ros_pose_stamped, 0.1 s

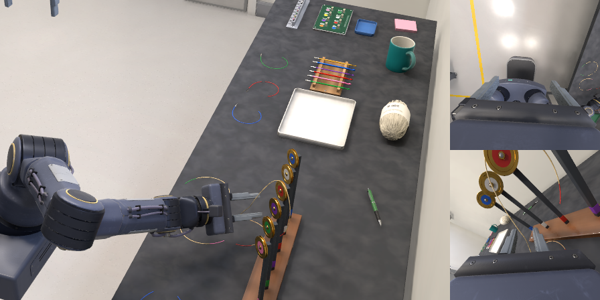R 203 -662 958, 63 -75 -18, -62 -35 -70, 33. L 375 -39 1254, 0 0 -100, 0 -100 0, 110. Camera -1044 -872 2069, 78 18 -61, 28 -96 7
right_pose: {position: {x: 0.2026, y: -0.6624, z: 0.9578}, orientation: {x: 0.518, y: -0.568, z: 0.639, w: 0.026}}
right_gripper: {position: 0.0330}
left_pose: {position: {x: 0.3752, y: -0.0390, z: 1.2542}, orientation: {x: -1.000, y: 0.000, z: 0.001, w: 0.001}}
left_gripper: {position: 0.1100}

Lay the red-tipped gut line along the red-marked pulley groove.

right_pose: {position: {x: 0.1907, y: -0.6477, z: 0.9639}, orientation: {x: 0.518, y: -0.568, z: 0.639, w: 0.026}}
left_pose: {position: {x: 0.3752, y: -0.0389, z: 1.2542}, orientation: {x: -1.000, y: 0.000, z: 0.001, w: 0.000}}
